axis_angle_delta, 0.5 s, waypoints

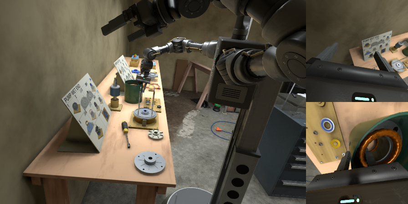R 621 -330 80, 14 6 -99, 92 35 15, 41. L 419 480 536, 86 -6 -50, -17 -97 -17, 110. Base. Camera 179 981 575, 22 -89 -39, -95 -29 10

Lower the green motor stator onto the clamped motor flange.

right position: 0.1 0.2 4.3; rotation: 0.26 -0.96 -0.12 3.2; gripper: 3.1
left position: -0.6 0.2 0.1; rotation: -0.34 -0.94 0.05 0.3
base: 0.0 0.0 0.0
